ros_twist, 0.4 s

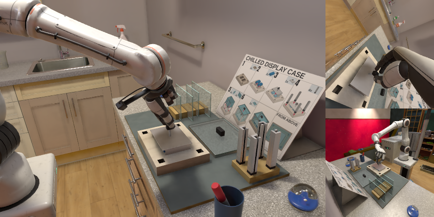R 592 -43 1037, 44 1 -90, 0 100 1, 17, tips 22 47 177, 34 86 178, 9 85 178, -14 60 79, -31 59 72. Base. Camera 333 -742 1430, 29 86 -42, 94 -35 -6

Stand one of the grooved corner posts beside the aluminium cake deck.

twist: {linear: {x: 0.052, y: -0.061, z: 0.119}, angular: {x: -0.05, y: -0.06, z: -0.39}}
gripper: {position: 0.031}
thumb: {thumb_x: 0.000, thumb_y: -0.017, thumb_z: 0.000}
index: {index_x: 0.000, index_y: 0.018, index_z: 0.000}
middle: {middle_x: 0.000, middle_y: 0.019, middle_z: 0.000}
ring: {ring_x: 0.001, ring_y: -0.007, ring_z: 0.022}
little: {little_x: 0.000, little_y: -0.005, little_z: 0.016}
cmd_vel: {linear: {x: 0.000, y: 0.000}, angular: {z: 0.000}}
